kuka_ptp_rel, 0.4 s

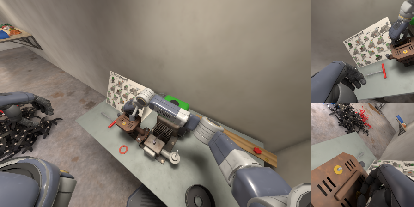R joints -7 61 -63 68 51 -62 -11, 497 184 187, 13 -4 -99, 29 96 0, 0, tips 17 36 106, 19 56 109, 6 44 70, -9 40 62, -21 40 56. L joints 97 69 -32 110 91 -114 -7, 297 436 413, 0 -1 -100, -99 17 0, 35, tips 15 -22 124, 21 -72 126, 4 -72 125, -13 -73 121, -28 -74 110. Torso joints 602. Base. Head 5 47. Camera 113 9 723, 68 5 -73, 8 -100 0

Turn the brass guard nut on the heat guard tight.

R: PTP_REL {A1 -1.44, A2 -1.10, A3 -0.52, A4 3.00, A5 -11.63, A6 -2.91, A7 18.06}
R: SET_middle({middle_x 0.1, middle_y 0.1, middle_z -3.2})
R: SET_ring({ring_x -0.4, ring_y 0.4, ring_z -3.8})
R: SET_little({little_x 0.6, little_y 0.9, little_z -2.1})
L: PTP_REL {A1 -0.08, A2 0.05, A3 -0.04, A4 -0.06, A5 -0.05, A6 0.03, A7 0.02}
